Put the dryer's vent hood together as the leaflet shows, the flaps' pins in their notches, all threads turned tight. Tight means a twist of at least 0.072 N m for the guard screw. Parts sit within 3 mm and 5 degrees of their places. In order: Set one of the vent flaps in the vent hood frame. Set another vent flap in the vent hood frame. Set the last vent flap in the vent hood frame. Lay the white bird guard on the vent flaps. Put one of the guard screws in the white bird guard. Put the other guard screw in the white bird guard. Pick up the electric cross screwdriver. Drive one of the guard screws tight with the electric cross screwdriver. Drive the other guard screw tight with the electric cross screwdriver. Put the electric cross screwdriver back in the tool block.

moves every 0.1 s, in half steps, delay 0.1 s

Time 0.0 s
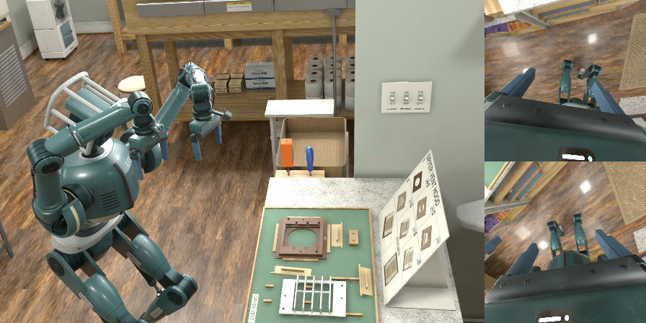C533 R411742625501600500448500415110e344709597 L447763680500600500447500415110e432725751

hold
B503499503
B511496510
B523492520
B534488530
B544485539
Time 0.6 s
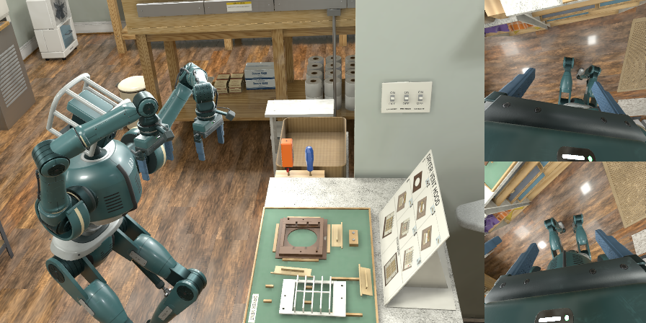C533 R419742622501600500453500412110e354709590 L452763678501600500452500412110e434725749

B552482545
B558481551
B561480554
B562480555
B562480555
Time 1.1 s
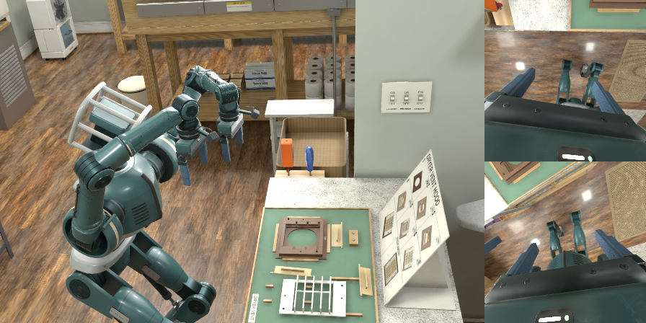C533 R451742613501600500470500405110e393709570 L473763675500600500470500405110e441725741

B558481552
B553483547
B545485540
B537487533
B527491524
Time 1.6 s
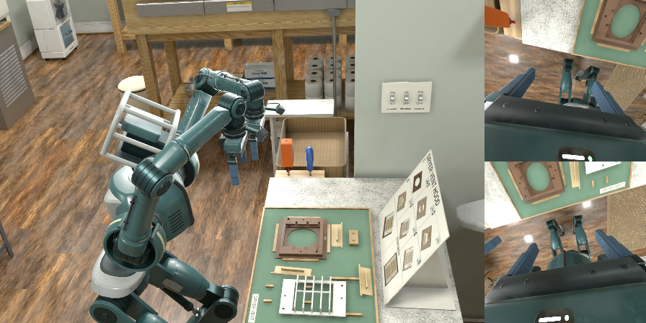C533 R480742611500600500486500401110e430709559 L492763675500600500486500401110e449725735

B515495514
hold
hold
hold
hold
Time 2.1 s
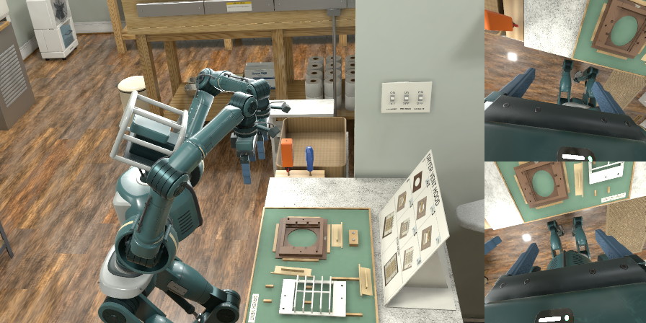C533 R484742611501600500489500401110e435709558 L493763676500600500488500401110e450725735

hold
hold
hold
R500494500 L500494500
R500482500e500482500 L500482500e500482500
R500468500e500464500 L500468500e500466500
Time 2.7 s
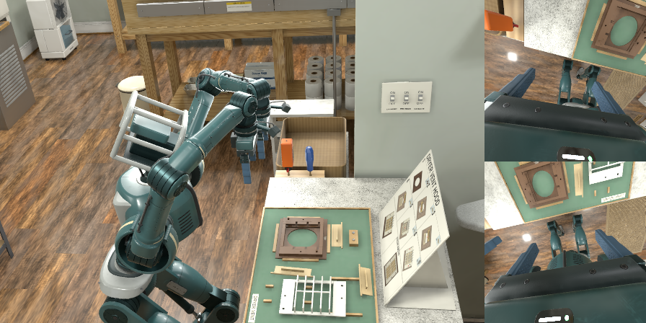C533 R484740611500600500489500401110e435707558 L494761676500600500488500401110e450723734

R500456500e500456500 L500456500e500456500
R500446500e502458504 L500446500e498454498
R500450500e502458504 L500450500e498456498
R500458500e500458500 L500458500e500458500
R500460500e500458500 L500458500e500458500
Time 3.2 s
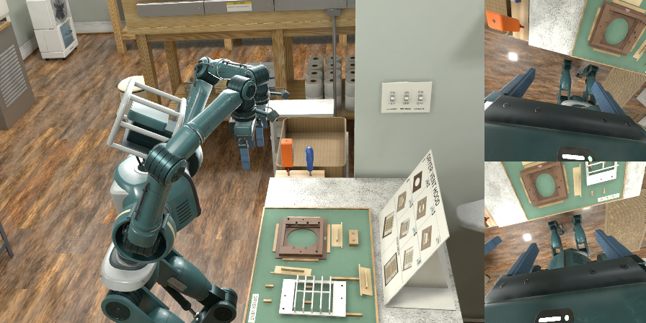C533 R484728611500600500489500401110e435696559 L494749676500600500488500401110e450711734

R500458500e500458500 L500458500e500458500
R500460500e500458500 L500462500e500460500
R500462500e500458498 L500462500e500460500
R500460500e500458500 L500458500e500458500
R500458500e500458500 L500458500e500458500
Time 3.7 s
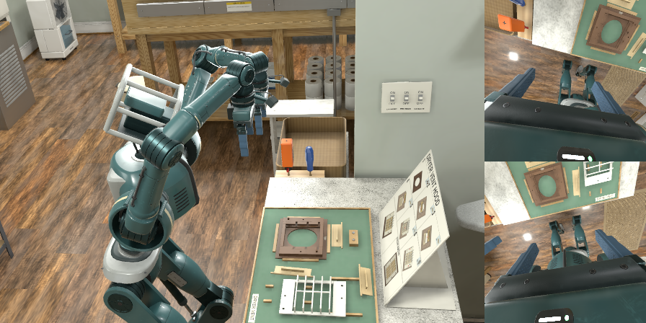C533 R484717611500600500489500401110e435685558 L494737676500600500488500401110e450700734

R500466500e500458498 L500466500e502460502
R500480500e500468496 L500482500e502472504
hold
hold
hold
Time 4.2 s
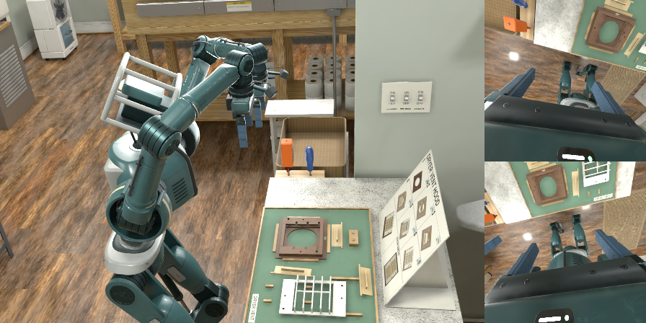C533 R484712611500600500489500401110e435678558 L494733676500600500488500401110e450694735

hold
hold
L500498500 B502498500
B510492500
B520485500
B526481500
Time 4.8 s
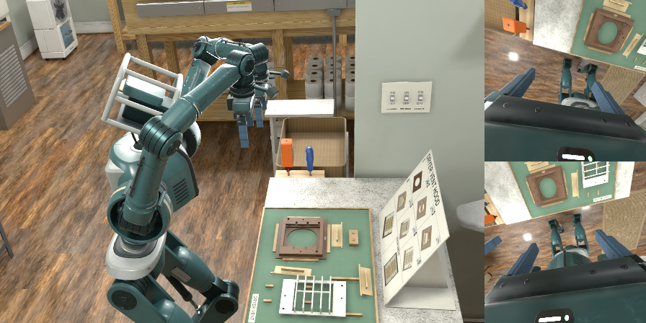C533 R487711608501600500489500401110e439678554 L497733673501600500488500401110e454694731

B523483500
B513491500
hold
hold
hold
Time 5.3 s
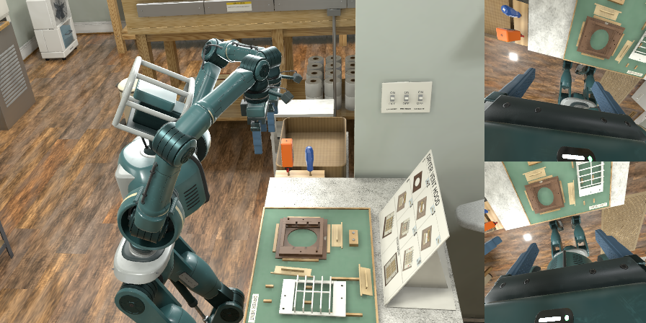C533 R493712603500600500489500401110e445678549 L503733668500600500488500401110e459694726

hold
hold
hold
hold
L500500502
L502500506500498500500
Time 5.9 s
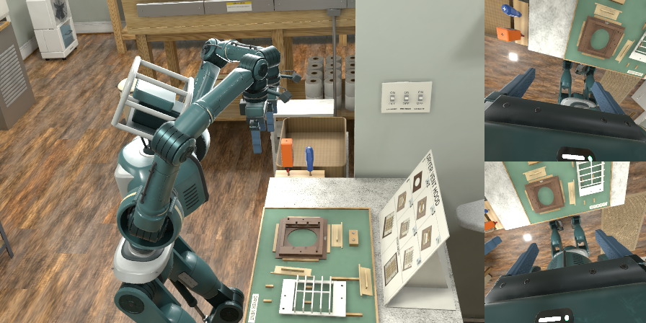C533 R493712602500600500489500401110e444678549 L503733667500600500488500401110e459694726

L501498514500494498500
L503496524498492496500e481502513
L502494534498488496500e475502517
L502494542498486496500e473506521
L501496550498482496500e469510526
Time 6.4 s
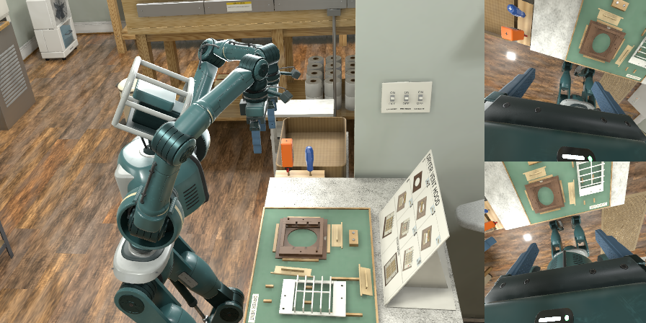C533 R493712602500600500489500401110e444678549 L504732672502600499494499400110e456695729

L501498556496480496500e464512530
L499498562494480496500e460516532
L497500566494478496500e456522534
L492506570492476496500e456530536
L490512572490476495500e456536540
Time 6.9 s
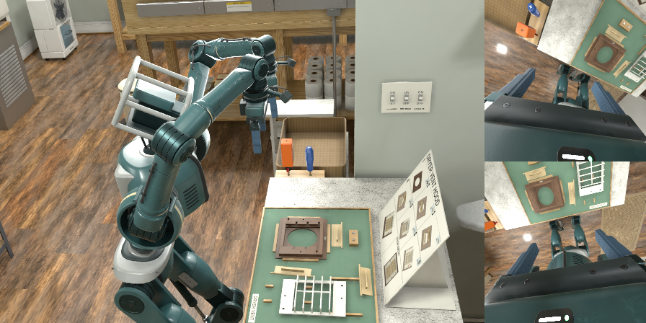C533 R493712602500600500489500401110e444678549 L504732688507600496513495401110e446699737

L490518570488478497500e458542540
L489526565488478499500e462548536
L487532559486480501500e466556536
L489538552484482501500e472562535
L492546542482486503500e478566531
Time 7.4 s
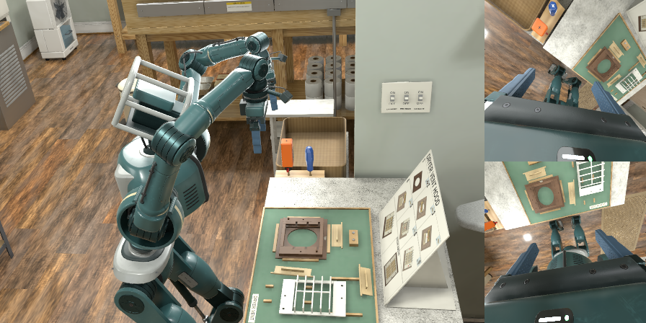C533 R494712602500600500489500401110e444678549 L500738707511598484534481408110e433716750

L494552530482490505500e489570527
L497554516484494505500e499574524
L502558502484498505500e511574519
L507558488484502505500e519572513
L511554475486506507500e532564508
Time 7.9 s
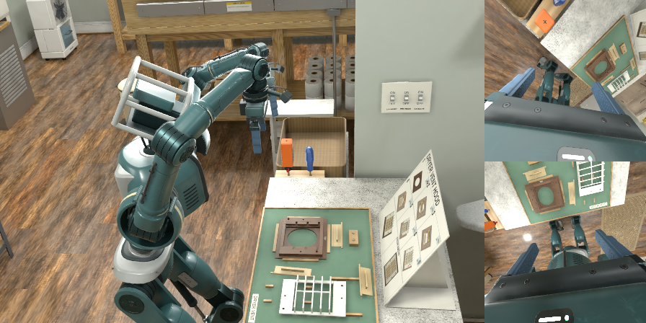C533 R493712602500600500489500401110e444678549 L500753712508594468541468415110e434736756

L514550463490510507500e542560502
L515546451492514506500e550558497
Re500500500 L515540443494516504500e555550491
L515534437498518502500e561538489
L516526429502522502500e571528482
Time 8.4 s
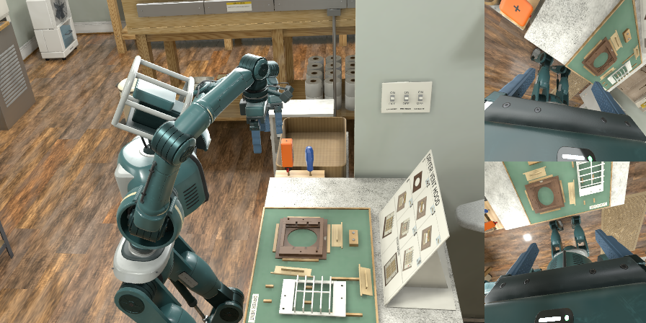C533 R494712602501600500489500401110e444678549 L504765700500592460533462414110e447750754

L514520429504524500500e571514478
L510516432508522498500e565504475
L507512436510522497500e566496471
L505508440512522497500e560486471
L505506448514520495500e554480473
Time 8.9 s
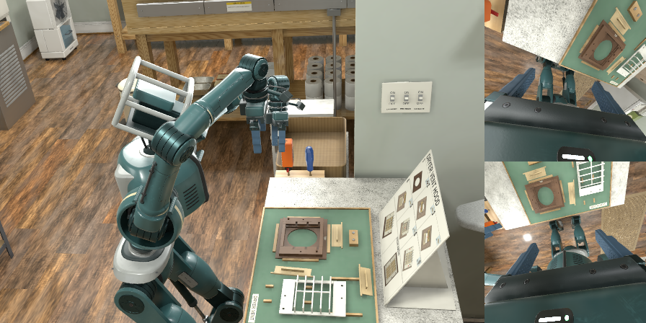C533 R493712602500600500489500401110e444678549 L507769682492594467513469406110e465751747

Re500502500 L503504452516518495500e548474470
L500502460518516495500e544470470
L500500466518514493500e538468472
L499500472516512493500e531470474
L501500476514510493500e525472477
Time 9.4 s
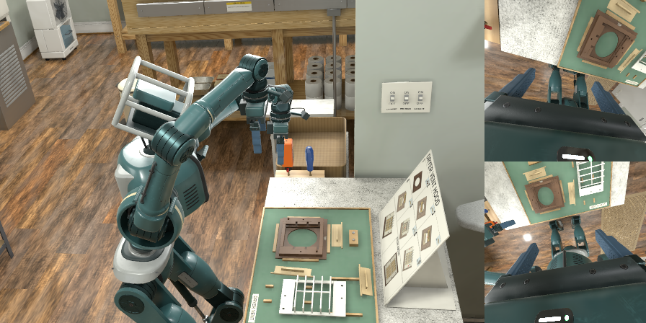C533 R494712602500600500489500401110e444678549 L507770670494599485497484401110e477743739

L501500482514510493500e519470481
L501498486514508493500e517472481
L501498490512506495500e513476485
L500500492508504496500e509482488
L500500496506504498500e504486494
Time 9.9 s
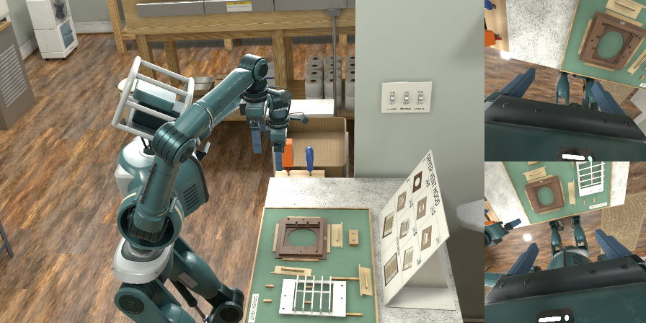C533 R494712602500600500489500401110e444678549 L507770666499600498489498401110e481736735

L500498498504502498500
hold
hold
R503520486500500500495 L517514485500518500492
R506544470500502500484 L534528466500538500476
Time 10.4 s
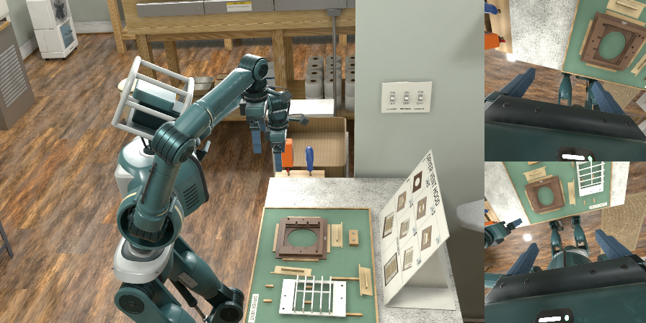C533 R494712602500600500489500401110e444678549 L507770666500600500488500401110e482735734

R513570449500504500500 L555544445500558500500
R515588437500504500482e512532427 L568554431500572500475
R514598433500504500500 L574562426500580500500
R514598431500504502487 L578562424498584498477
R514596431500504502500 L576560426498584498500e544526420
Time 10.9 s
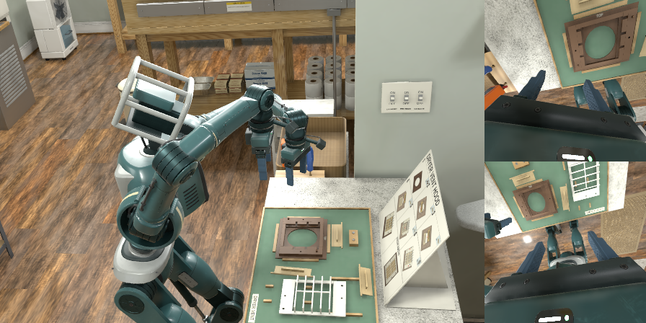C533 R496731589501600500486500401083e446685533 L522782651499600500438500422071e494740720

R514596433500504500487 L576560426498582498477e538522416
R514598433500504500500e511560435 L576562426498582498500e533524410
R514598431500504500487e515568435 L574562428500580498484e527526407
R516598431498504500500 L563562439500568498500
R514598433498504500487 L548560454498550498500
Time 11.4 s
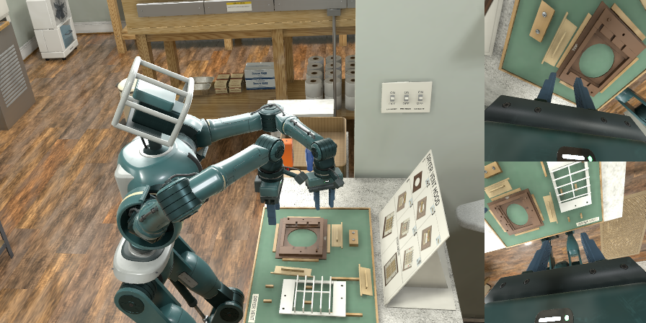C533 R501760569500600501482501402051e448702513 L544800630499600500400499493030e505748691

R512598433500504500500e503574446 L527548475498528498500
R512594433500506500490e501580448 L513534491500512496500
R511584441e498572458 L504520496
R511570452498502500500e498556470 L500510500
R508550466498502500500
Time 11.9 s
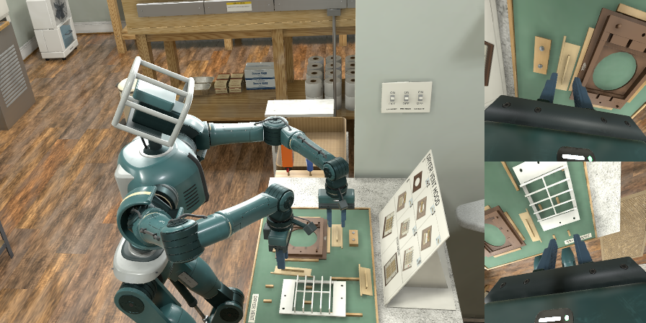C533 R504784552500600500478500402032e449720502 L549809625500600500401500512030e505752686

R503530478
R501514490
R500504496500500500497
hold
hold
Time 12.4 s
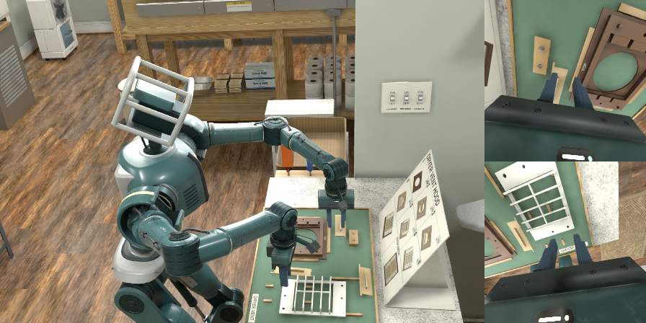C533 R505790548500600500477500403029e448722500 L549810625500600500401500511030e505752686

hold
hold
L507500516
L512502537500500500497
L519504553500500498500
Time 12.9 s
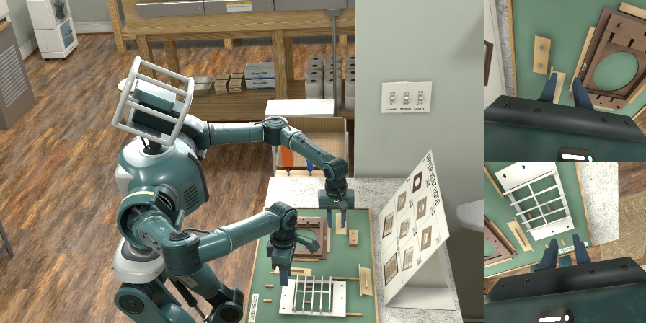C533 R505790548500600500477500403029e448722500 L549809626500600500401500511030e505752687

L521508559502502498485
L514522541
L507534518
L504534504500500498500
L502524500
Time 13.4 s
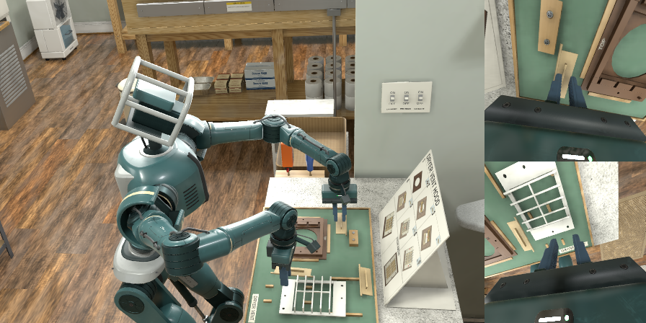C533 R505790548500600500477500403029e448722500 L553815637501600501401501512015e504756694

L498510500
hold
L500500500
L500500500500500500485
L500500500e502492498
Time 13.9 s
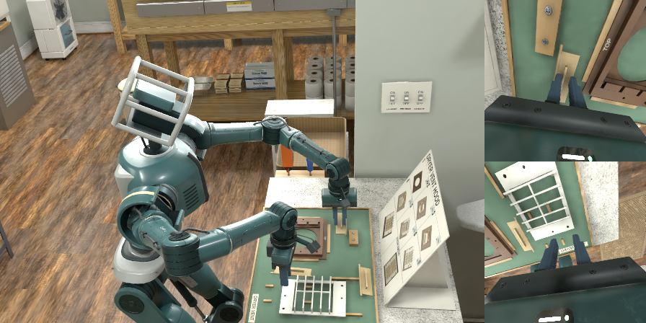C533 R505790548500600500477500403029e448722501 L553817637502600501401502512015e504756694

hold
hold
hold
hold
L500474500
L496448498
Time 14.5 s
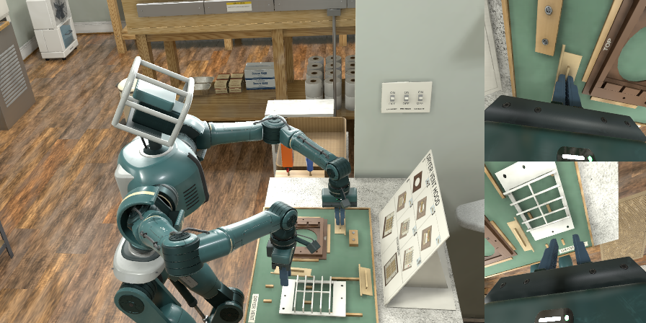C533 R505790548500600500477500403029e448722501 L553817637502600501401502512003e504755694

L469436486
L435440475500500502500
L406464465
L390486458e497494512
L382500454e500494502
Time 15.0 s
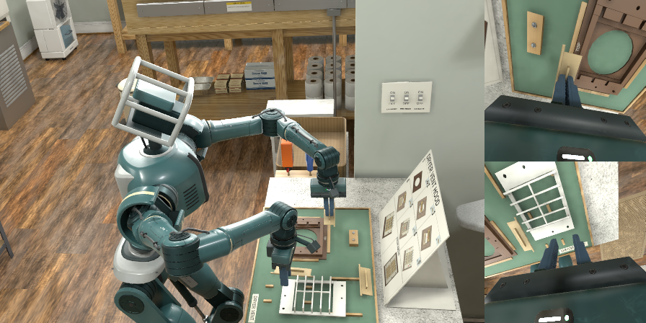C533 R505790548500600500477500403029e448722501 L541804632502600501401502512003e503750698

L384502456500500504500
L398516461
L419528470
L453534481
L482530493
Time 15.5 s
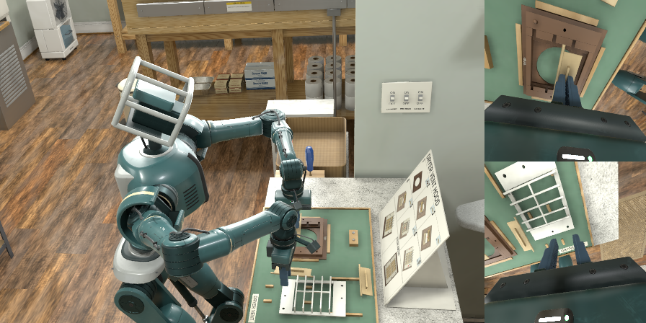C533 R505790548500600500477500403029e448722501 L512807622501600501401501512003e504752696

L496520500
L500510500
hold
hold
L500500500
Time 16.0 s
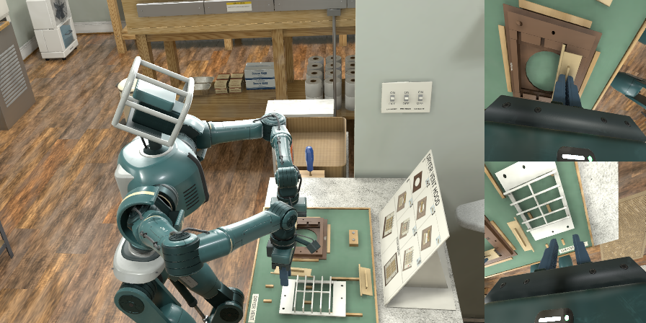C533 R505790548500600500477500403029e448722501 L511811621501600501401501512003e504754696

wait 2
L500506504500502500500
L500512508
L500514506
L500514502
L500514500
L500512500
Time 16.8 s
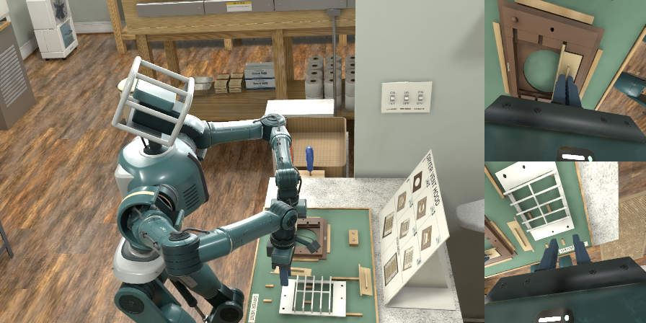C533 R505790548500600500477500403029e448722501 L511814622501600501401500513003e503756697

L500506500
hold
hold
L500504500498500500510
hold
hold
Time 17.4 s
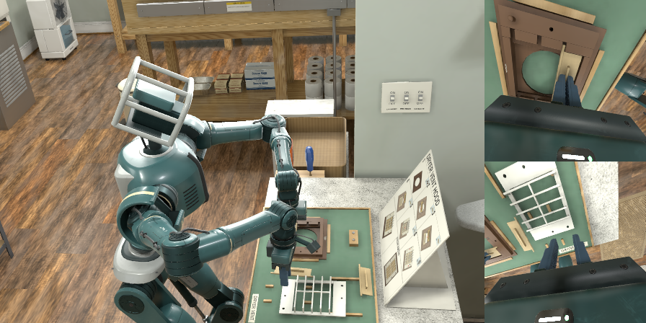C533 R505790548500600500477500403029e448722500 L511815622501600500401501513003e503756697

hold
hold
hold
L500502500500500500500
hold
R502502504500510500500 L500488500
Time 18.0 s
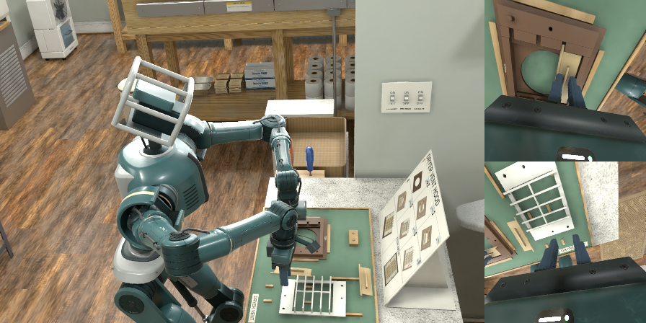C533 R505790548500600500477500403029e448722501 L511815622501600500401501513013e503756697

R503504510500526500500 L500464500
R503506520500546498500 L501436514500490500500e499460512
R503508528498566498500e519500511 L500418538500474500500
R504510532498578500500e525502513 L500420568498456500503
R504512534500582500500e525496517 L499442596498438502500
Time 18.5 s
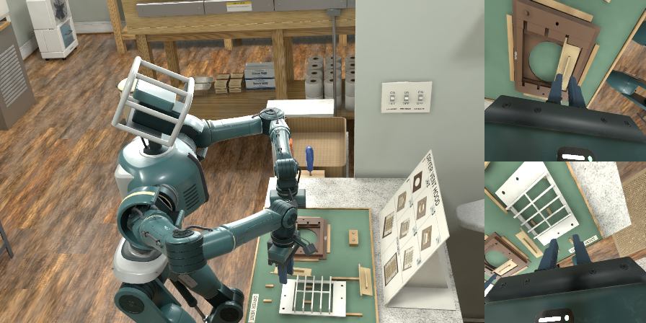C533 R506791552500600500447500415029e451722502 L511803626501600501400501504013e503749701

R506512536500582498500e523490519 L498460612500426502503
R504512534500582498500e523488521 L498466616500422502500
R504512534500582498500e523486523 L498468616500424502500
R504512534500584500500e525486525 L498468616500424502500
R504512534500584500500e525486527 L498468616502422502503
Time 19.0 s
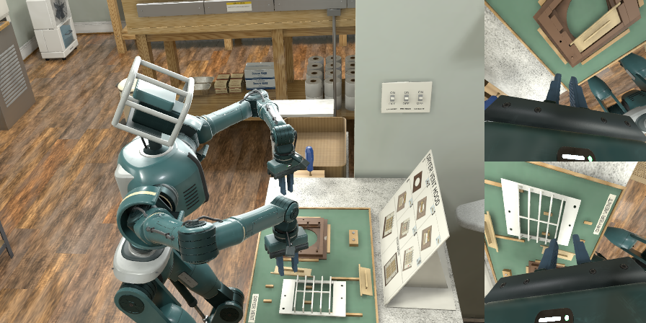C533 R507795562500600500402500483029e459719509 L511790658501600499422500437017e485743732

R506510534500584498500e524486529 L498468616502422502500
R506512534500584498500e525500521 L498470608500430502500
R504512534500584498500e525508519 L499472594500440500500
R504512532500582500500 L500480570502452500500
R504510532500582500500 L500488546502468502500
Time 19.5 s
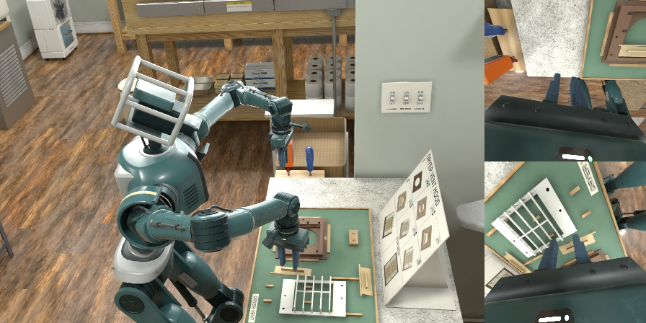C533 R508798571500600500418500557029e466718516 L510782686500600499476499403020e466743747

R506512534500584498500 L501492526500482500500
R506512534498584498500
R504512534500582500500e520482539 L500500502502500500500
R504512534500582500500
R504516530500576498500e520498529
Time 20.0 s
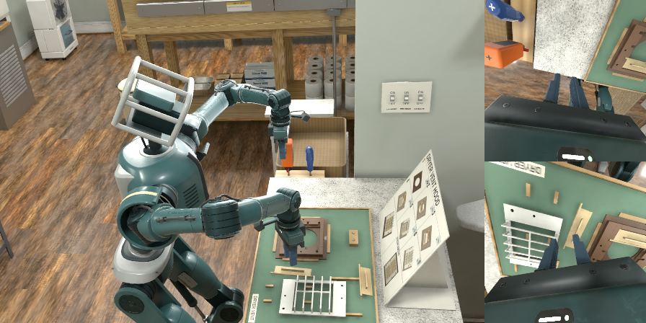C533 R509801580500600500481500598029e471714525 L510781691500600500488500401020e464743748

R505526526500564498500e523518517
R503534518500546500500e519522511
R502532508500522500500
R500522502
R500512500
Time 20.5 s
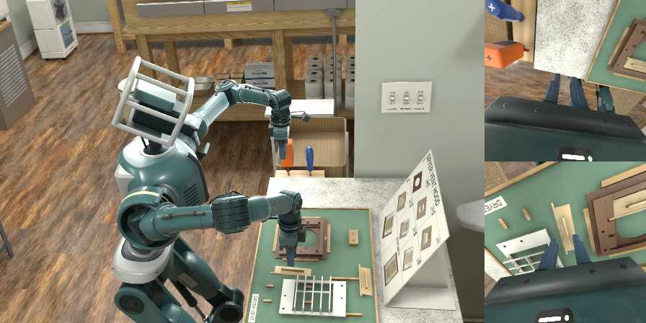C533 R510808585500600500523500597029e476718529 L510781691500600500488500401020e464743748

R500506500500500500500
hold
hold
hold
R500520502500500498487
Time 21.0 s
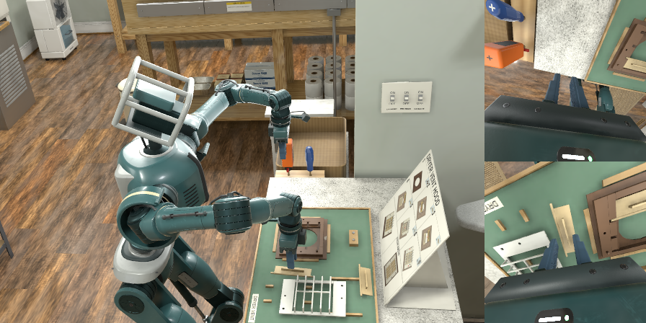C533 R510810586500600500523500597029e476719529 L510781691500600500488500401020e464743748

R500538506498500498486e514524505
R500540504498498498500
R502530502
R500516500
hold
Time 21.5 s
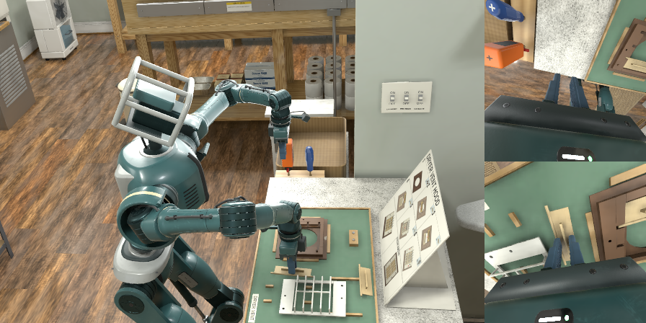C533 R510818586501600499522500597015e479723530 L510781691500600500488500401020e464743748

R500500500
R500500500500500500485
hold
hold
hold
hold
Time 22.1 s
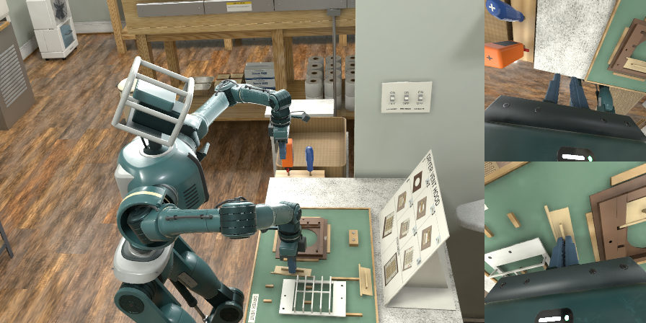C533 R510818586501600499523500597003e479723530 L510781691500600500488500401020e464743748

hold
R500476500
R502450504500498500500
R505434518500480500500
R508436534500458502500
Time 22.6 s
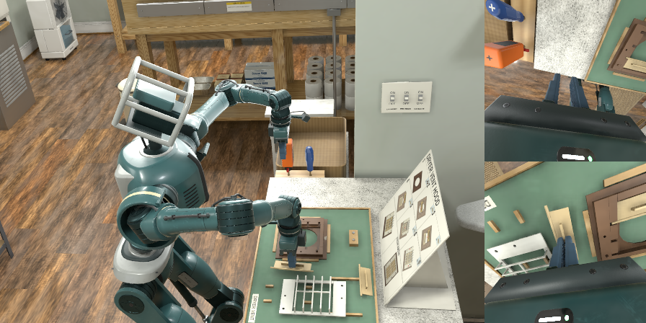C533 R511809588502600499517500599003e477720530 L510781691500600500488500401020e464743748

R515460551500436502500
R519488561502422502500
R518500567502416502500
R518500569502414500500
R518500569502414498500
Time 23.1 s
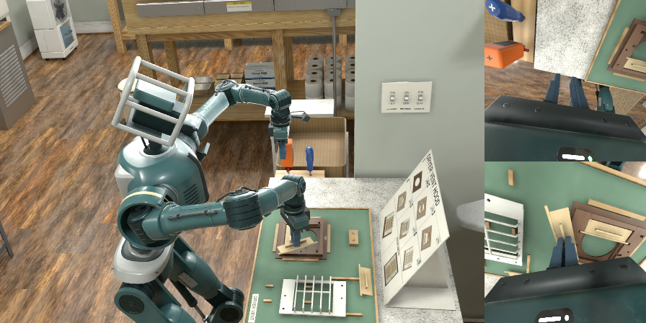C533 R515804604500600501449500586003e483723540 L510781691500600500488500401020e464743748

R518500567502416500500e523518553
R518500567502416500500
R519504565502418498500
R515516557502428498500
R512526545502442500500
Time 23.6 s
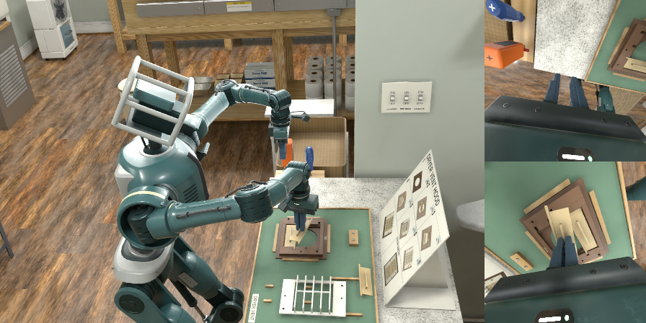C533 R520805621500600502404500528003e489730554 L510781691500600500488500401020e464743748

R509530526500466500500
R503528510500488498500
R500520500
R500510498
hold
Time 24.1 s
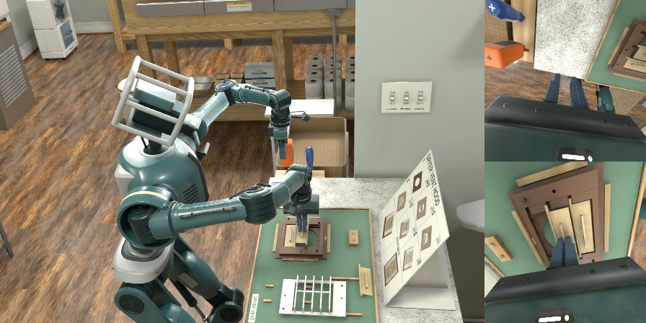C533 R521811625501600503401500513003e490734558 L510781691500600500488500401020e464743748

hold
hold
R498506500500498500500
R498512500
R498516500
R498516500
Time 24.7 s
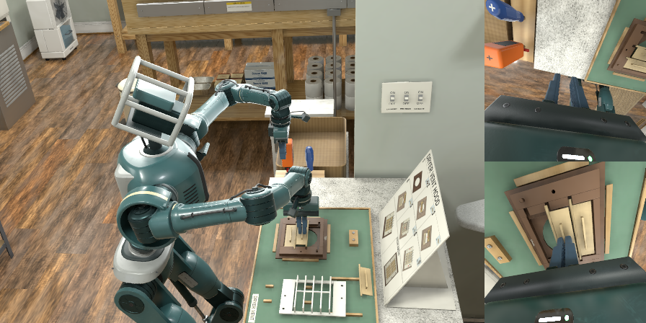C533 R520813625501600503401500512003e491735558 L510781691500600500488500401020e464743748

R500514500
R500512500
hold
hold
R500502500500500500510
